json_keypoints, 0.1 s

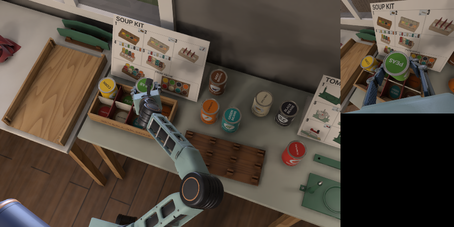R 622 111 198, 66 32 -68, 45 -89 1, 74. Camera -12 -242 1575, 37 15 -92, 26 -96 -6
{"arm": {"points": [543.8, 71.8, 280.0, 601.3, 152.4, 197.6, 643.6, 68.7, 198.6]}}

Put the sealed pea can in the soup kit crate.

{"arm": {"points": [546.5, 108.7, 271.4, 596.0, 192.8, 189.8, 643.4, 123.3, 190.3]}}
